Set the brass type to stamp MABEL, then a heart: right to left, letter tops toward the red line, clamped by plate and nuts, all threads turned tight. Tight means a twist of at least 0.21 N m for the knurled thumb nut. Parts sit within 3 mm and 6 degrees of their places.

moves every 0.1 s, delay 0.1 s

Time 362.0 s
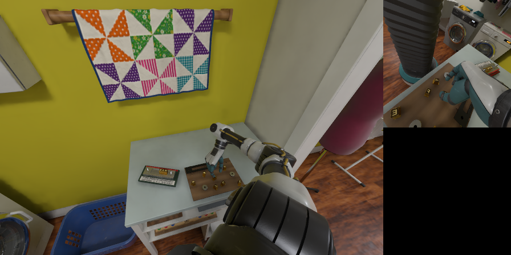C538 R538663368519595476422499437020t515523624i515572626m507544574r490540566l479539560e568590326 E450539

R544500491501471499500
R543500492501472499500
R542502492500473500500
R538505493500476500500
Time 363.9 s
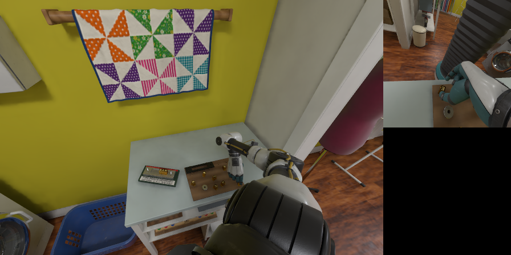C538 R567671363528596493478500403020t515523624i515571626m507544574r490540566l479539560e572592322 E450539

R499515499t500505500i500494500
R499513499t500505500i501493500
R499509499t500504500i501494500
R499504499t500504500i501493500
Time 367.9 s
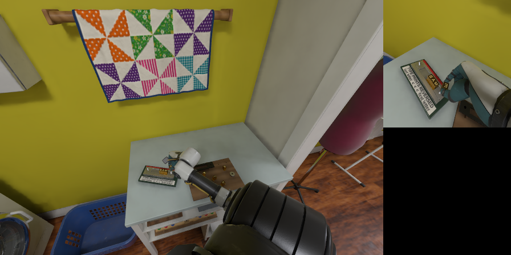C538 R473662378469595495464493593006t515531624i516560626m507545563r490543555l478542551e551622298 E450539

R461498503501529499500
R465505503502527499500
R471512502502522499500
R481518500501514499500
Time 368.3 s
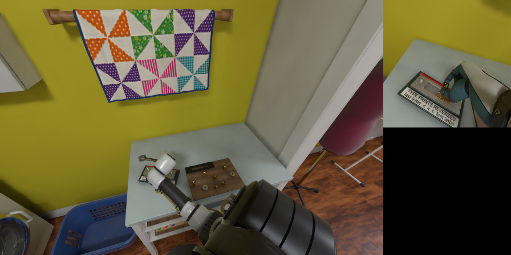C538 R457663380471595510508492599006t515531624i516560626m507545563r490543555l478542551e522629289 E450539

R492519499500506500500
R499513499
hold
hold
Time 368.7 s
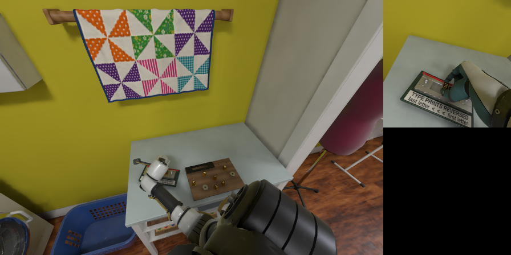C538 R453670381472595512517492598006t515531624i516560626m507545563r490543555l478542551e513628287 E450539

R500498498
hold
hold
hold
R501499500
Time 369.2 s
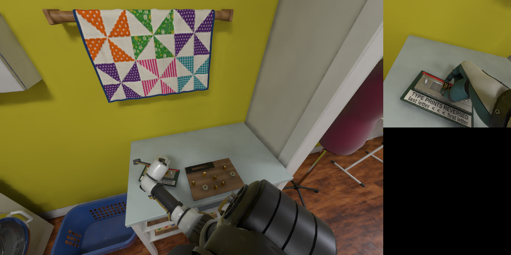C538 R453670380472595512516492598006t515531624i516560626m507545563r490543555l478542551e513628287 E450539

hold
hold
hold
R501498499501502500500
R502499498501503500500
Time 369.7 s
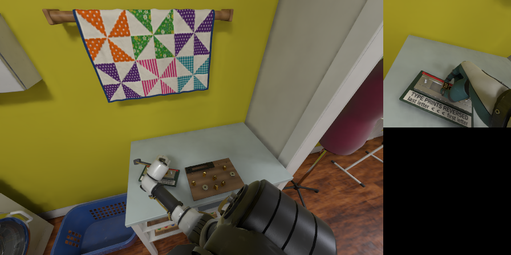C538 R453670381472595512516492598006t515531624i516560626m507545563r490543555l478542551e514628288 E450539

R501502498
R500503498
R500502497
R500500496
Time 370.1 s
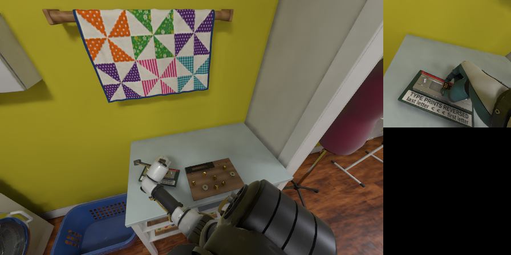C538 R454671381472595514519491598006t515531624i516560626m507545563r490543555l478542551e513629287 E450539

R500500496
R500500497498500500500
R501500499496500500500
R501500500494500501500
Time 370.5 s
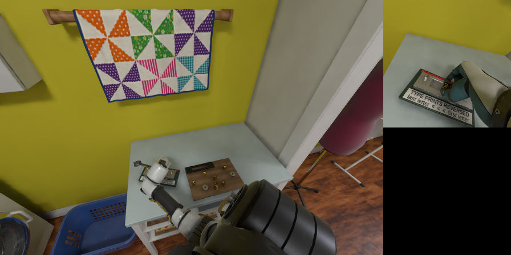C538 R454672380472595513519492598006t515532624i516560626m507545563r490543555l478542551e514629286 E450539

R502500501495500501500
R503499501496500500500
hold
hold
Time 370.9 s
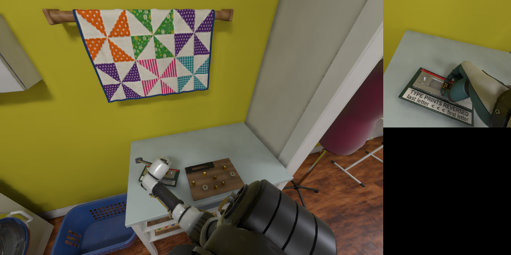C538 R455673380471596506519499598006t516532624i516560626m507545563r490543555l478542551e514628289 E450539

hold
Rt500506498i500494498
Rt499500500i500500501
R501497499t500498500i500502500
R501494499t500496500i500504500
R501484499t500491500i500511499m500500502r500499502l500499501
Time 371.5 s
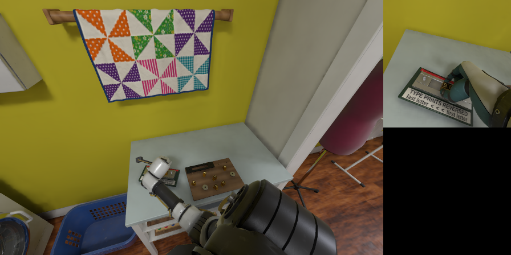C538 R455672380472596506519500598009t516530625i516561626m507545563r490543555l478542551e514628289 E450539

R503475499500498500500m500497504r500498506l500498505
R513472499500489500500t499495500i499507500m500499506r500499504l500499504
R525476498500479500500t499499500i499502500m500500506r500497504l501498504
R533484498500472500500m499500506r500499505l501499504
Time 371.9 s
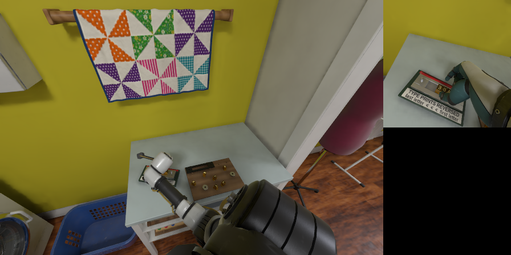C538 R459664380471596503509500600021t515522625i515572626m507543567r490542560l478540555e518628291 E450539

R535493497500470501500i500499500m499500505l501499504
R535498496500470501500m500500502
R534500496500470500500m500500502r500500502
R534500496500470500500m500500502l500500501
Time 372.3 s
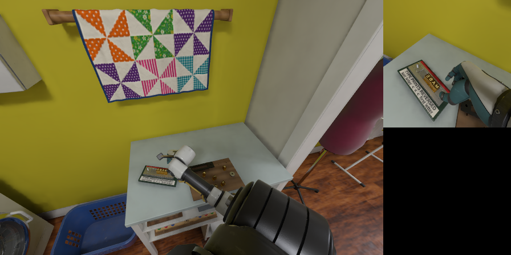C538 R471661379472596493473499596020t515522625i515571626m506543573r490540565l479539559e544624298 E450539

R533500497500470500500
R534500497499470500500
R535501498499470500500
R534500498499471500500
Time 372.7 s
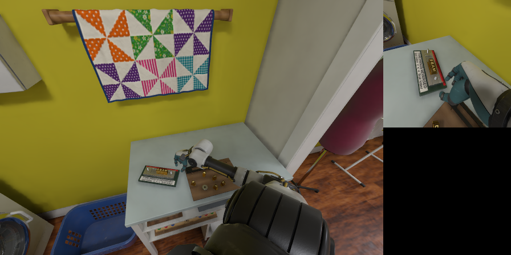C538 R487662376479596480431500572020t515522625i515571626m506543574r490540566l479539560e568607310 E450539

R533500498500472500500
R533500498500472500500
R533500498500471501500
R532499497499470501500
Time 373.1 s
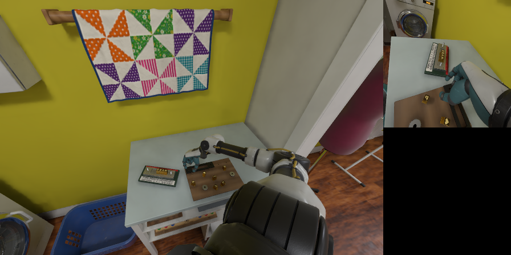C538 R501663375489596474408500539020t515522625i515571626m506543574r490540566l479539560e576589321 E450539

R532499496499469501500
R533500496500470500500
R533500495500470500500
R533500495500470499500
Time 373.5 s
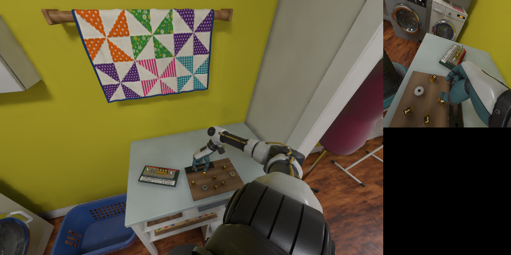C538 R515663374500596471400499497020t515522625i515571626m506543574r490540566l479539560e573587325 E450539

R533500495500470499500
R532502494499471499500
R530505494499472499500
R521511496500480499500
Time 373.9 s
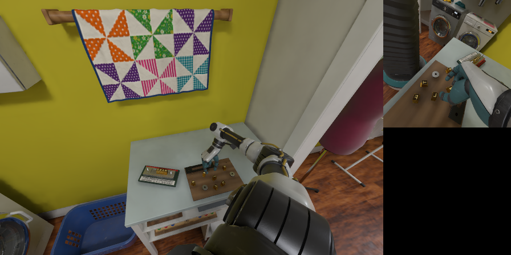C538 R529664372512596474410499457020t515522625i515571626m506543574r490540566l479539560e567591327 E450539

R511517497500490499500
R503514498
R500505498500499499500
hold
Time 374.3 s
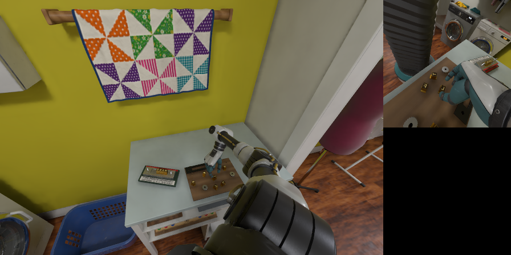C538 R534670372515596475417499445020t515522625i515571626m506543574r490540566l479539560e559597327 E450539

R500498498
hold
R499498499500500500500
R499499499t500506500i500494500
R499505498
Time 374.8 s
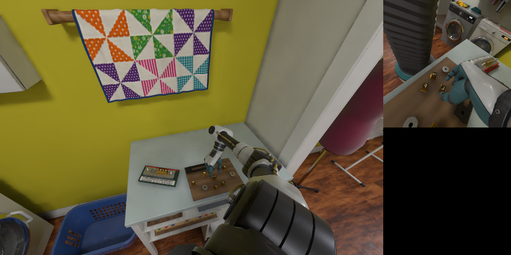C538 R534670372516596475417500444020t515522625i515571626m506543574r490540566l479539560e559597327 E450539

R499512498t500506500i500494500
R499515498t500505500i500494500
R498514498501499500500t500505500i500494500
R499510498t500505500i500493500
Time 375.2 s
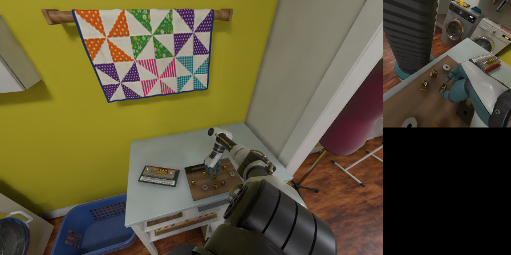C538 R534675372516596475417499444010t515529625i515564626m506543574r490540566l479539560e555599327 E450539

R499505498t500505500i501493500
R500501498500500500500t500504498i501495498
Rt501508497i502491496m500500497r500500498l500501498
Rt501512496i502488495r500500497l501500497
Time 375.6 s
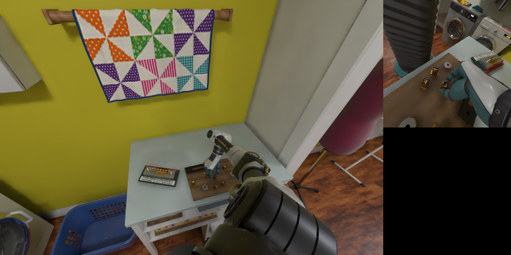C538 R534678372516596476417500444006t515531625i515561627m506543574r490540566l479539560e551601328 E450539

Rm500500497l501501497
Rm500500497r500500497l501501497
R499496499m500500497r500500497
R500487499m500500497l500500498
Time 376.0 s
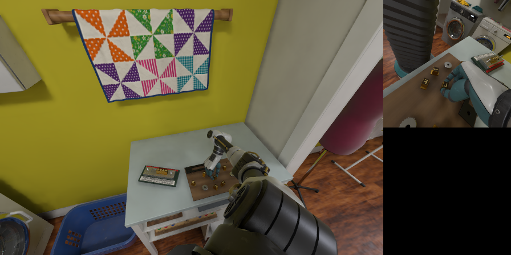C538 R534678371516596476417499444005t515532624i516560625m506544571r490540563l479540556e551601328 E450539

R499477499500501500500m500500497r500500497l500500498
R490469500500508500500
R479468501500517500500m500500497r500501497l500501498
R470475501500524501500
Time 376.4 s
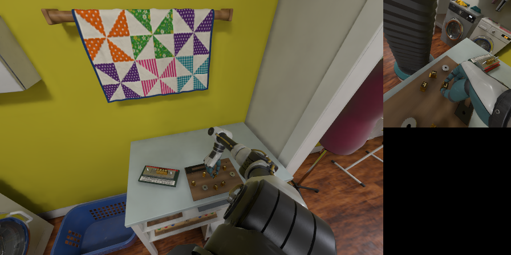C538 R533671372515596475415500447005t515532624i516560625m506544567r491540559l479540554e558597327 E450539

R466486502499527502500m500500497l500501498
R464494503499529502500r499501499
R464496504500529502500
R464497503501529501500m500501498r499501499l500501499
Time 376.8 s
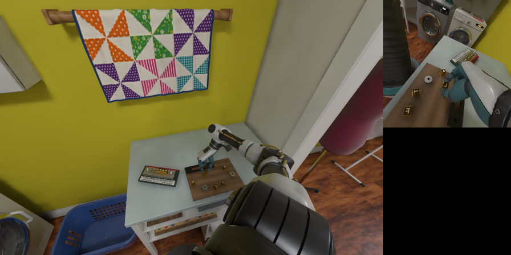C538 R519665373504596471402498480005t515532624i516560625m506544564r490541557l479541552e567592326 E450539

R464497503501529501500
R465497503501529501500
R465497503501529501500
R464497503501529501500
